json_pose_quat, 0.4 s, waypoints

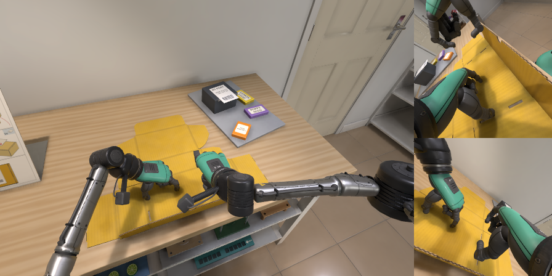R 507 -51 99, 31 3 -95, 95 -1 31, 30, tips 15 16 107, 16 77 107, 6 44 74, -10 40 66, -21 39 59. L 543 65 16, 1 0 -100, 0 100 0, 50, tips 16 -3 124, 15 -93 125, 6 -44 74, -10 -41 66, -21 -39 59. Base. Camera 183 72 614, 64 -27 -72, -35 -94 3
{"right": {"position": [0.507, -0.051, 0.099], "rotation": [0.100, 0.699, 0.698, 0.118], "gripper": 0.030, "thumb": [0.015, 0.016, 0.107], "index": [0.016, 0.077, 0.107], "middle": [0.006, 0.044, 0.074], "ring": [-0.010, 0.040, 0.066], "little": [-0.021, 0.039, 0.059]}, "left": {"position": [0.543, 0.065, 0.016], "rotation": [0.004, -0.002, 1.000, 0.001], "gripper": 0.050, "thumb": [0.016, -0.003, 0.124], "index": [0.015, -0.093, 0.125], "middle": [0.006, -0.044, 0.074], "ring": [-0.010, -0.041, 0.066], "little": [-0.021, -0.039, 0.059]}, "base": [0.000, 0.000, 0.000]}

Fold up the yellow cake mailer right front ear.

{"right": {"position": [0.461, -0.125, 0.093], "rotation": [-0.048, 0.684, 0.718, 0.116], "gripper": 0.029, "thumb": [0.016, 0.015, 0.106], "index": [0.016, 0.078, 0.107], "ring": [-0.010, 0.041, 0.066]}, "left": {"position": [0.542, 0.064, 0.002], "rotation": [0.000, 0.003, 1.000, 0.018], "gripper": 0.052, "thumb": [0.015, -0.004, 0.124], "index": [0.015, -0.097, 0.125]}}
